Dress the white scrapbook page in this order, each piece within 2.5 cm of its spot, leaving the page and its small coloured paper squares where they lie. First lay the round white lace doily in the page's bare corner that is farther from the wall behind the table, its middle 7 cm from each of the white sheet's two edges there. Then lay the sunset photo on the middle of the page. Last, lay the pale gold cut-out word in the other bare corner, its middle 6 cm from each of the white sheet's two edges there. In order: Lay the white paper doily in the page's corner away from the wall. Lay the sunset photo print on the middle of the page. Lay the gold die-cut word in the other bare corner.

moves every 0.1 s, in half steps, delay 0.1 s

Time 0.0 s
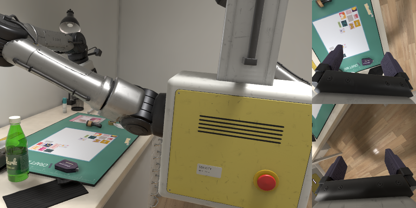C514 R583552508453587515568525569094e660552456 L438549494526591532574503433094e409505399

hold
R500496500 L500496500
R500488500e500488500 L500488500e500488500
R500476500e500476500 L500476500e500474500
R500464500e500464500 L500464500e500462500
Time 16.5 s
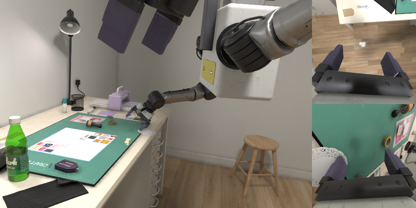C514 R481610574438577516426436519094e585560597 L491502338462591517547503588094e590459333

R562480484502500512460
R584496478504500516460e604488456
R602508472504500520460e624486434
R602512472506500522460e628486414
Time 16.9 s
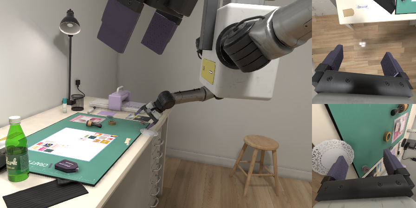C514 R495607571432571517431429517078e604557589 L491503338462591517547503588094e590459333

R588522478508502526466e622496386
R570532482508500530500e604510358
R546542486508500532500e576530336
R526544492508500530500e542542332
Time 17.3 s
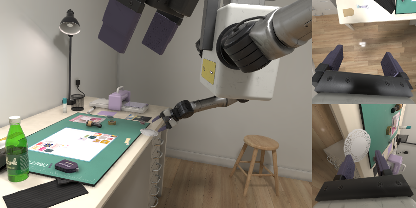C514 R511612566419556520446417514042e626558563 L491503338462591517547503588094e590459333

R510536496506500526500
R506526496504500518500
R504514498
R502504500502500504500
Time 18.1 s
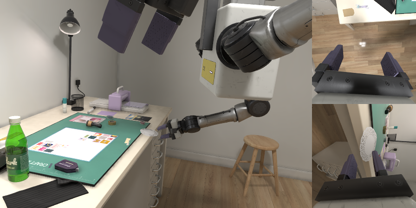C514 R514619565411541523461409510040e627565540 L491502338462591517547503588094e590459333

R496500500
R486500502
R472498508
R466498510
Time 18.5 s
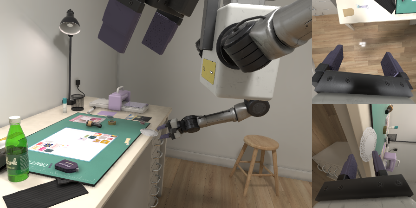C514 R512619566412541523461409510040e625566543 L491502338462591517547503588094e590459333

R466498510
R480500504
hold
hold
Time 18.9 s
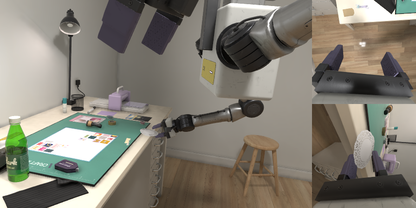C514 R507619567412541523461409510040e622568546 L491503338462591517547503588094e590459333

R500500500500500500460
hold
hold
hold
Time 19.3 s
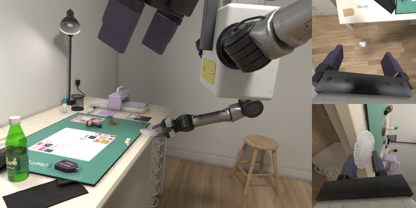C514 R507619567412541523461409510040e622568546 L491503338462591517547503588094e590459333

hold
hold
hold
hold
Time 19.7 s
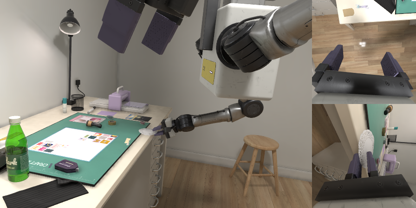C514 R507619567412541523461409510008e622568546 L491503338462591517547503588094e590459333

hold
hold
R500498500
R500484500
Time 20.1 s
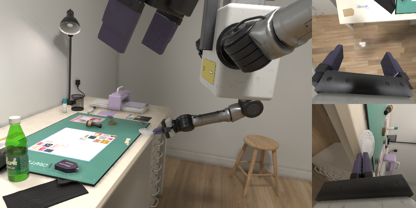C514 R507619567412541523461409510002e622568546 L491503338462591517547503588094e590459333

R496466500
R484448502500500498500e502482556
R470438502500500496500e490482576
R456440500498500494500e472490588
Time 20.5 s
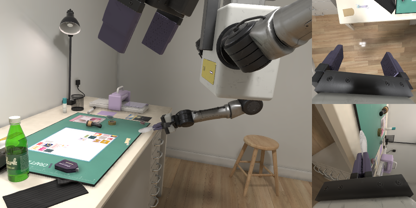C514 R504610567412542523459409510002e622565556 L491503338462591517547503588094e590459333

R448452496498500492500e456500582
R452468494498500494500e452506566
R462478498498500494500e460506546
R482490498
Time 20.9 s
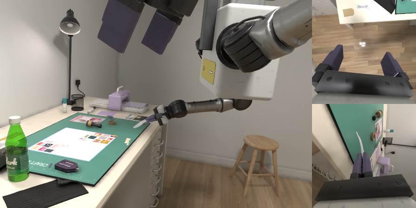C514 R495602567414546522455411512002e614565570 L491502338462591517547503588094e590459333

R494496500
hold
hold
R486498484500498500500
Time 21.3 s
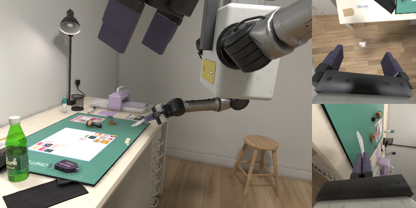C514 R494602567415547522454412512002e613566571 L491503338462591517547503588094e590459333

R470498464500494500500
R450500438500490502500e452538494
R436500424500488502500e436548490
R428500414500488502500e424554482
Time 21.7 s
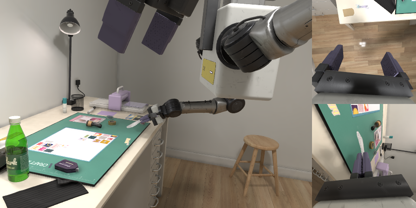C514 R485601556413546517455411509002e604573569 L491503338462591517547503588094e590459333

R426500410500488500500e418554476
R426500408500486500500e414550472
R424498408500486502500e414546468
R424500408498486502500e412540464
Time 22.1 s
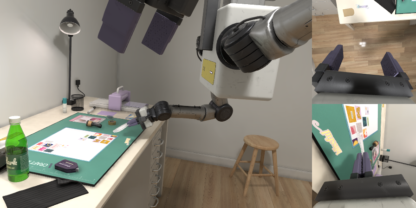C514 R470601537411545510455411505002e587583563 L491503338462591517547503588094e590459333

R424500408500486500500e412536460
R426500408500486500500e412530456
R426498408500486502500e412526454
R426498408500486502500e414520454
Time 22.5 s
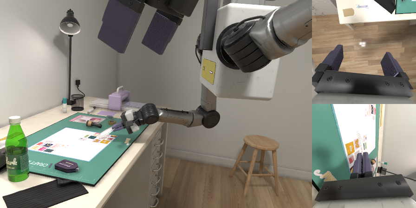C514 R454601519411545501455411500002e569590554 L491503338462591517547503588094e590459333

R426502410500486500500e414514452
R430512414500486496500e416508452
R438526424500488494500e426504458
R460540448500492490500e446500472
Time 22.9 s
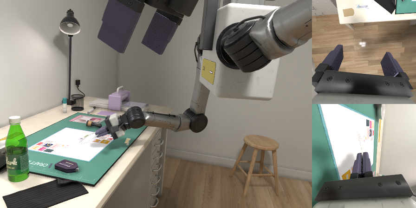C514 R440604501411546493454411496002e552592544 L491503338462591517547503588094e590459333

R480550474500496486500
R494548492500498486500
R500538498502500490520
R502520500502500494500
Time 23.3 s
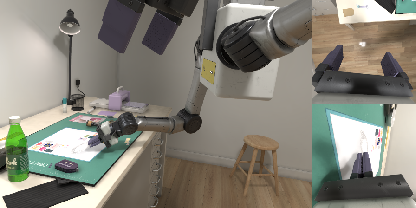C514 R437613497416553492447415495002e547592541 L491503338462591517547503588094e590459333

R502508502
hold
hold
hold
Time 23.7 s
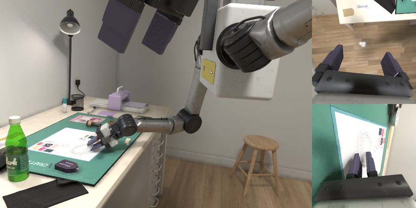C514 R437614498416554492446416494022e547592541 L491503338462591517547503588094e590459333

hold
hold
R508500500500500494500
R518502502500500486500
R526502502500500482500
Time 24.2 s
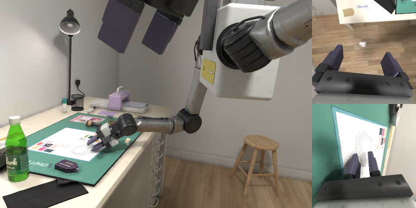C514 R439614498419558492442418495022e547592542 L491502338462591517547503588094e590459333

R530500504502500480500
R532488502502500480500e498498514
R532472504502500478500
R532444514502500478500
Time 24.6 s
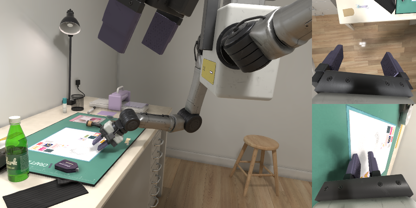C514 R445611498428569493431427494022e547591544 L491503338462591517547503588094e590459333

R536426532502502478518
R534440564502506482500e500492542
R532470594500508488500e518488564
R528492614500508492500e534484576
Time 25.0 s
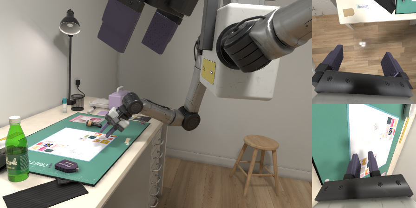C514 R452600510437577495423437495022e548590552 L491502337462591517547503588094e590459333

R528498616500508494500e540482574
R526500614500510494500e542478574
R526500612500510494500e542474572
R526500614500510496500e544468570
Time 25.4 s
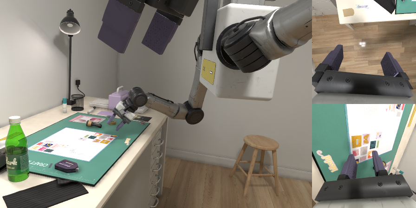C514 R458600533440580499420440500040e557585567 L491502338462591517547503588094e590459333

R526500614500508496500e544464568
R526500614500508494500e544462566
R526500614500510494500e542460562
R526502614500510494500e542458560
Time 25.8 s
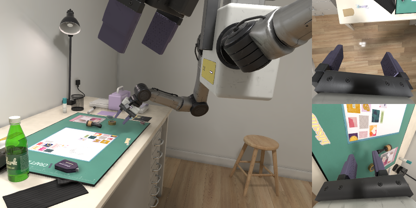C514 R463600557443582502418443506040e566578581 L491503338462591517547503588094e590459333

R526502614500510496500e540456556
R526500614500508496500
R526500614500508494500
R526500614500508494500
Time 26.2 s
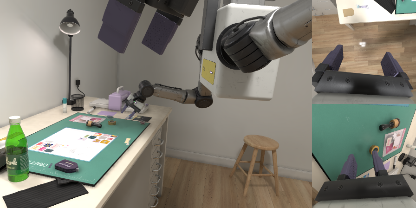C514 R468600580446584505417446511040e573569592 L491502338462591517547503588094e590459333

R526500612500510494500
R528500612500510494500e526456534
R528500612500510494500e522456534
R526500614502510496500e518460530
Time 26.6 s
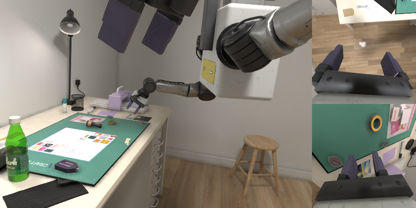C514 R474600603450586508415449517040e579560599 L491502338462591517547503588094e590459333

R526502614500508496500
R526500608500508496500
R524500600500508494500
R518500578
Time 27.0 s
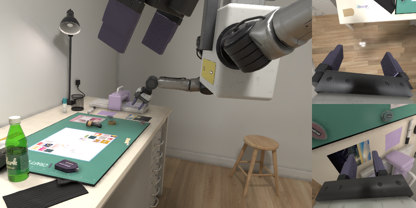C514 R479600625453588511415452521040e581553604 L491503338462591517547503588094e590459333

R512500556500504498500
R506500528
hold
R500500500
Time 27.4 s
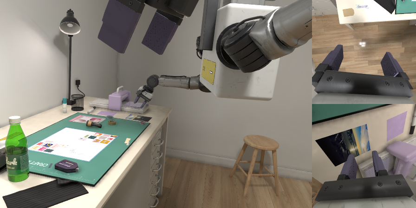C514 R481600633454588512415453523040e580552605 L491503338462591517547503588094e590459333

hold
R500504500
R500520500
R502538498
R502556498
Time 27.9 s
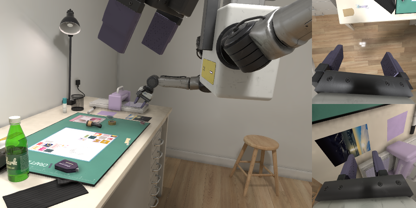C514 R481603633454588512415453523040e580553604 L491503338462591517547503588094e590459333

R502564498500502498500e490520488
R500558498
R500542500
R502530500
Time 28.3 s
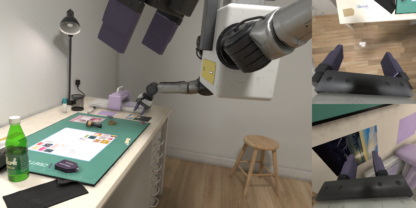C514 R481614632455589512415454524040e578557601 L491503338462591517547503588094e590459333

R502522500
R502514498
hold
hold
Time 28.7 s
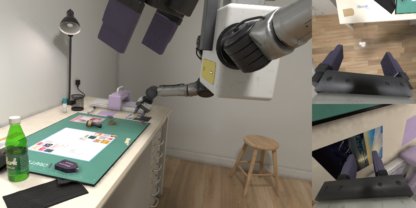C514 R481617632455588512415453524039e577558601 L491503338462591517547503588094e590459333

R516504494502500504500
R534504490502500508500
R556502486502498510500
R566502482504498512500
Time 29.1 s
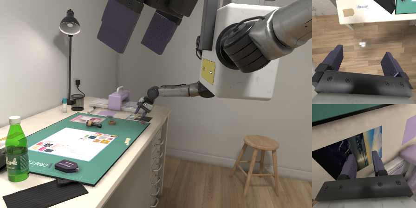C514 R485617631452587513416450523039e584558599 L491503338462591517547503588094e590459333

R572502480504498514500
R572502480504500514500
R572500482504500514500e576488466
R568500482504500512500
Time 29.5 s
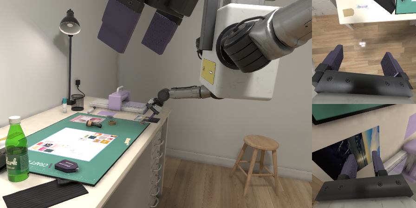C514 R498617628444581515421442521039e600557592 L491503338462591517547503588094e590459333

R558500484502498510500
R546498488502498510500
R540486490502500508500
R544474488502500510500
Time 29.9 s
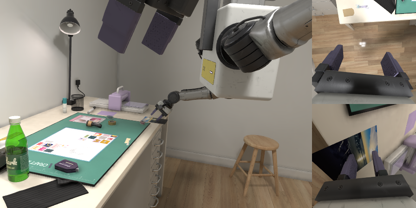C514 R509616625438576516426436519040e611554587 L491503338462591517547503588094e590459333

R562480482504500518500
R578496478506498528500e574462458
R568508480508500528500e556462470
R544510490508500524500e532476482
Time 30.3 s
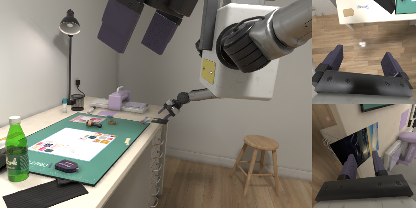C514 R523613621427567518436425517040e623547580 L491503338462591517547503588094e590459333

R526510496506500520500e518508466
R524516498506502520500e512556422
R524520494506500526500
R516524492506500528500
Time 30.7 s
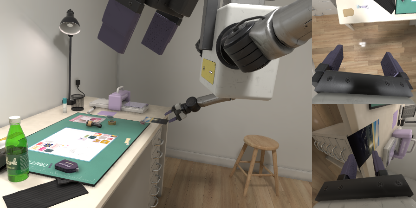C514 R529616621419554521448416514040e626557565 L491503338462591517547503588094e590459333

R508520492506500524500
R504512498506500514500
hold
R500500502502500502500
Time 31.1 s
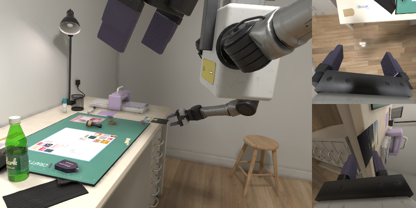C514 R530619619412541523460409510040e620569551 L491502338462591517547503588094e590459333

hold
R500500500
hold
R494500502
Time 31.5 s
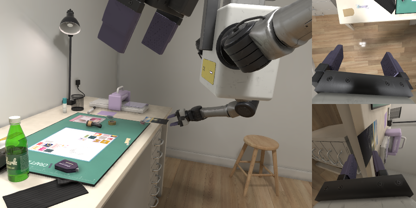C514 R530619619412541523461409510040e620569551 L491502338462591517547503588094e590459333

R478498506
R464496508
R460496510
R470496508
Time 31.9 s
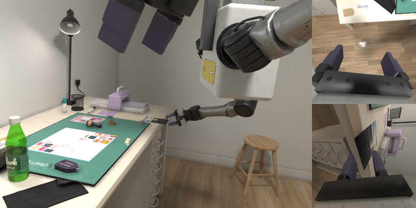C514 R526619621412540523461409510040e618569555 L491503338462591517547503588094e590459333

R486498504
hold
hold
R500500500500500500460
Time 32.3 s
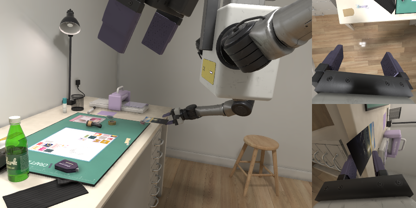C514 R523618621412541523461409510040e617569556 L491503338462591517547503588094e590459333

hold
hold
hold
hold
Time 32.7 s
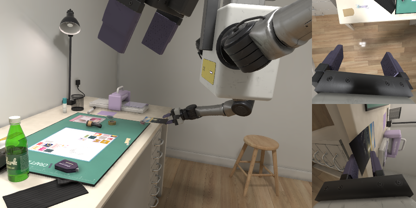C514 R523618621412541523461409510022e617569556 L491503338462591517547503588094e590459333

hold
hold
hold
R498490500
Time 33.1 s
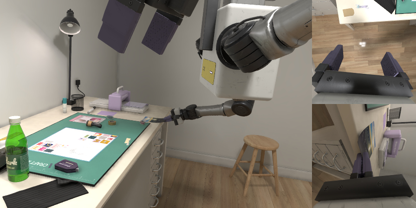C514 R523618621412541523461409510002e617569556 L491503338462591517547503588094e590459333

R498472500
R494446502e532454538
R488420504500500498500e542426566
R480416504e538410586
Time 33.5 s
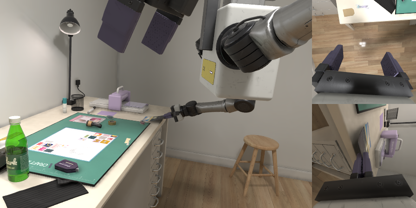C514 R522609622412541523460409510002e623561564 L491502337462591517547503588094e590459333

R474438500498498496500e520414586
R472462496e502428580
R470470494498500496500e494452558
R470470496e492496516
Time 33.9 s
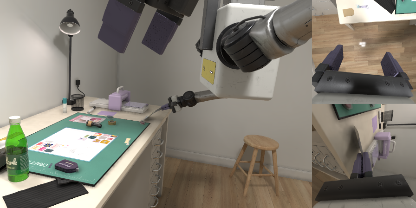C514 R516599621413544522457410511002e625546580 L491503338462591517547503588094e590459333

R470468498498500496500e486540476
R468472498498500494500e480558464
R474478498
R486486502
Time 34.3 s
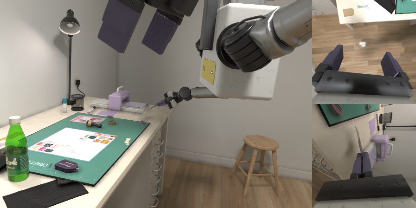C514 R510593621414547522455412511002e621554575 L491502337462591517547503588094e590459333

hold
hold
hold
hold
hold
